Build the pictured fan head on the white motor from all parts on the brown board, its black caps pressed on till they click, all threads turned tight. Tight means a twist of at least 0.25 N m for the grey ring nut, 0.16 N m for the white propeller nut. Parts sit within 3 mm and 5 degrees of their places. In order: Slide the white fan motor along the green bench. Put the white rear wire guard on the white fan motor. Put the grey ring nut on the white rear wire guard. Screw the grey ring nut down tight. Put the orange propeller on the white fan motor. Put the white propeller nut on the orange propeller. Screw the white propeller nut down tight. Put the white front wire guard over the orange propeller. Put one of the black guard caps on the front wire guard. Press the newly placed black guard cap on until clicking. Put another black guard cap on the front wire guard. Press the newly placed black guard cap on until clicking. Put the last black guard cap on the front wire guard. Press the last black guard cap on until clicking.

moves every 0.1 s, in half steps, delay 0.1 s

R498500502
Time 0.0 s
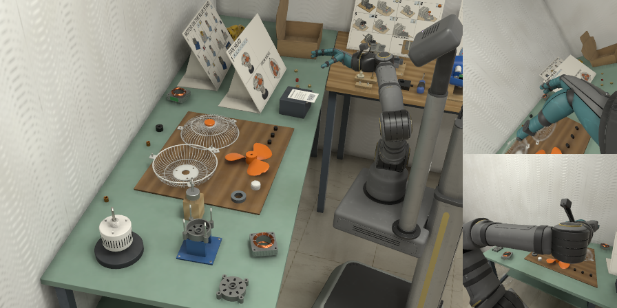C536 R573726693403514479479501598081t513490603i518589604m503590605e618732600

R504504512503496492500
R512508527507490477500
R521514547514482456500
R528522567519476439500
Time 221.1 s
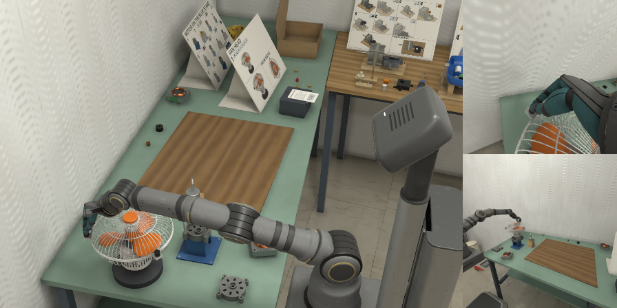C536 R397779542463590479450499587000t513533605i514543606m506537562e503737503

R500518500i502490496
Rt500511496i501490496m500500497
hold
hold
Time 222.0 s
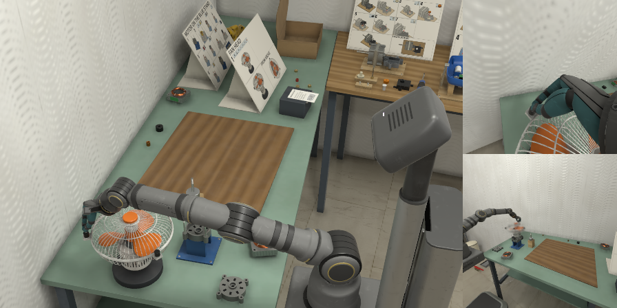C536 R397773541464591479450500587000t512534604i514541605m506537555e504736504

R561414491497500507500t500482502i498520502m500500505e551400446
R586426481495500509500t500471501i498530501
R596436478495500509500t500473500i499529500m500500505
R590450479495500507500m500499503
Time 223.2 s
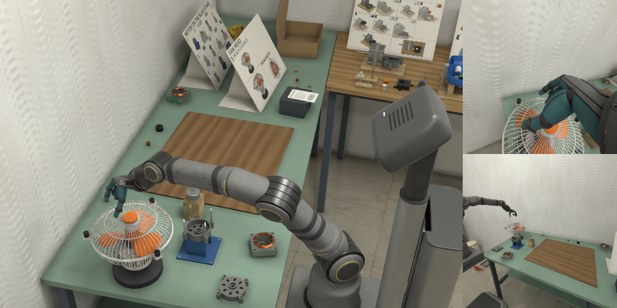C536 R420752536457587475450500587040t513503605i513575606m506536562e525709492

hold
hold
hold
hold
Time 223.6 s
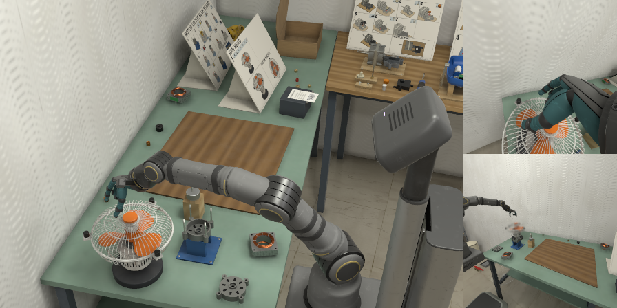C536 R420752536457587475450500587040t513503605i513575606m506536562e525709492

hold
hold
hold
hold
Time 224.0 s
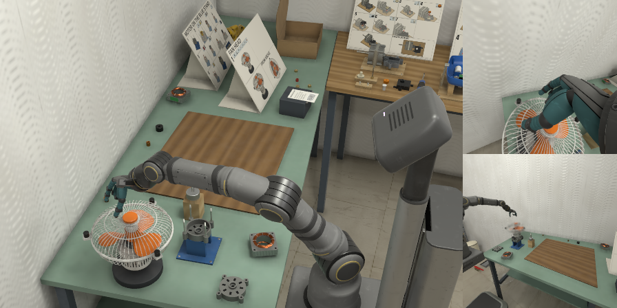C536 R420752536457587475450500587040t513503605i513575606m506536562e525709492

done
